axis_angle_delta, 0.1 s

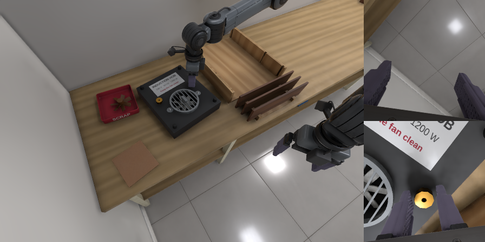R 254 -382 74, 0 0 -100, -94 -33 0, 36. L 483 35 162, 0 0 -100, 0 100 0, 94. Base. Camera 764 -181 628, -46 -23 -85, -43 90 -1

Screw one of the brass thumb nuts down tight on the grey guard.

right position: 0.0 0.0 0.0; gripper: 0.0
left position: 0.0 0.0 0.0
base: 0.0 0.0 0.0
